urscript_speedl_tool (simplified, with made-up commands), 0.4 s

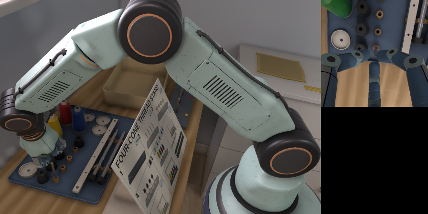R -269 613 516, 0 94 33, 80 20 -57, 12, tips 0 -17 145, 11 6 144, -11 6 144. Base. Camera 751, 6 61 79, 99 -10 0

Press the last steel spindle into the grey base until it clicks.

speedl(in_tool([0.000, 0.001, 0.009, -0.23, -0.30, 0.22]), a=5)
rq_move(220)
set_thumb([0.000, -0.007, 0.004])
set_index([0.014, 0.008, 0.008])
set_middle([-0.010, 0.006, 0.006])
set_base([0.000, 0.000, 0.000])
